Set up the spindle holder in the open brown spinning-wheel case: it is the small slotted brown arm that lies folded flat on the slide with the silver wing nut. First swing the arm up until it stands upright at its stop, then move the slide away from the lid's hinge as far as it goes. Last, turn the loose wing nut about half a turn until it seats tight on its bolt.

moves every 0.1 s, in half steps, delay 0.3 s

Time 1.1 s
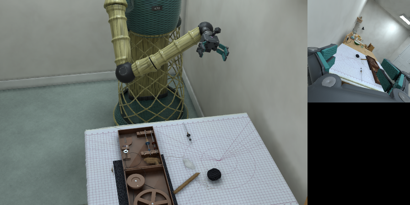C538 R574731650511507401404477488112e463783687

hold
R488500491503500505500
R469502473509498511500
R449502453515498519500
R431502437521496525500
R422504429523494529500e428478473
R417504429524494530500e426476474
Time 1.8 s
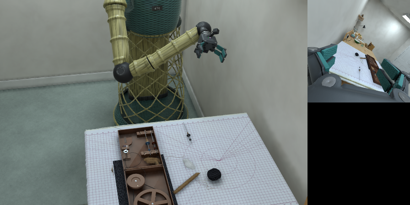C538 R568732644511514401406469486112e457781684

R420506430524492530500e425470473
R420506430523490529500e424466474
R419508428524490528500e424466478
R420510430524488528500e425464480
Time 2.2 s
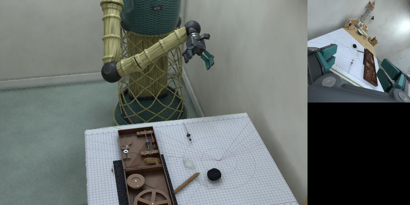C538 R551733629511533406416453474112e441775678

R420512430523486526500e421452477
R422514429523486526500e402418463
R420516430523484526500e390392458
R418516431523484526500e397400470
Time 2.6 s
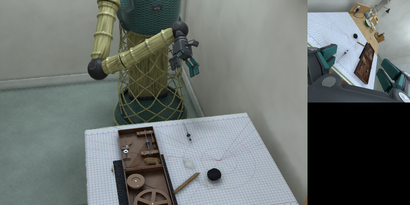C538 R533735614510551414430442458112e424767673

R421520432524482523500e410406481
R423522431526480522500
R421524432526480522500
R422530433525478520500
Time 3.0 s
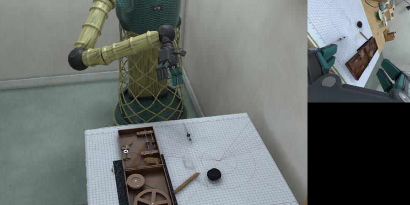C538 R516739599509566425448439440112e402745667

R424534432524478519500e462472505
R425536434524478519500e472478504
R427542438524476519500e479480503
R429548438523474517500e486480499
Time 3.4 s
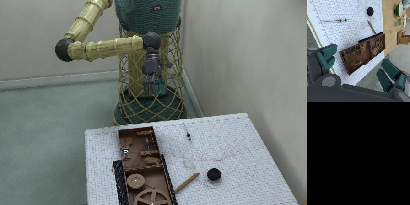C538 R499746584508580441469445422112e391735667

R431554442524476514500e494484497
R434560443524476514500e502488495
R440568449524474514500e513492491
R445576455523474512500e519498489
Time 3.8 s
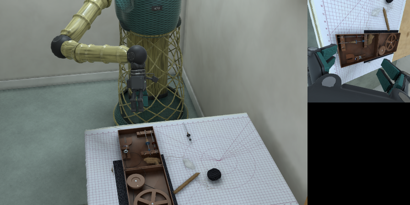C538 R483756570506591458491459409112e387731667

R457568464519478510500e520502491
R472554479515484506500e519508494
R487530489509490504500
R495512496
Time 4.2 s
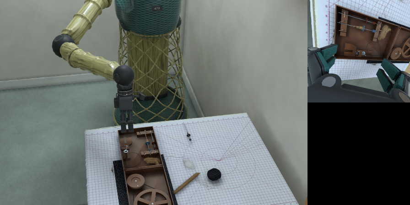C538 R471772560504597476511475404112e391730665

hold
hold
hold
hold
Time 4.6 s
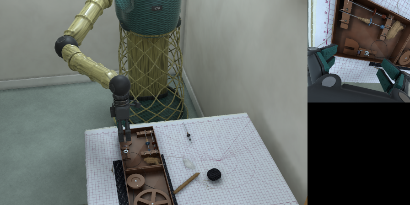C538 R469776558504598480516480403112e393731665

hold
R504496503
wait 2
R500500500
hold
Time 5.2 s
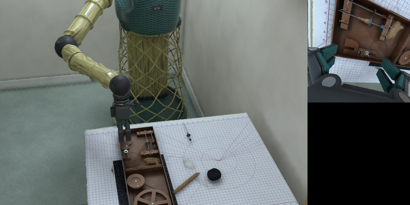C538 R469776558503598480516479403112e393731664

R502502499
R506510499
R510520497503498501500
R513532495505498502500
R515540494508498502500
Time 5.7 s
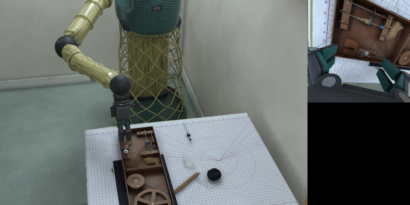C538 R469777558503598480516479403112e394731664

R513544495508498502500
R511542496505498502500
R505532497504498500500
R504522498
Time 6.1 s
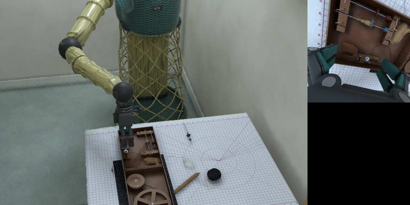C538 R472785557503599485518485403112e400733662

R504518500501500502500e512512500
R502516499
R501510497500500500500
R500504496
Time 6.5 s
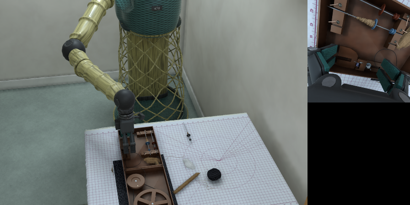C538 R473791556502599488519488403112e403735662

R503500496
R502500495
R502500495
R502500495
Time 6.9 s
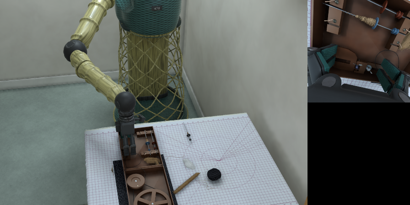C538 R473793555502599488519488403112e404735662

R503496496
R503494496
R502488499497500499500
R502484499
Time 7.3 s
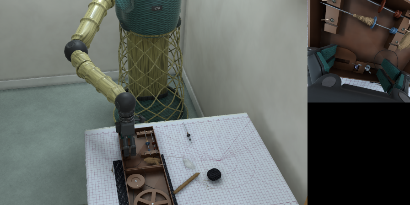C538 R473792554502599488519488403112e405735661

R501482497497500499500
R503480496497500499500
R502478495496500500500
R502476492496500500500
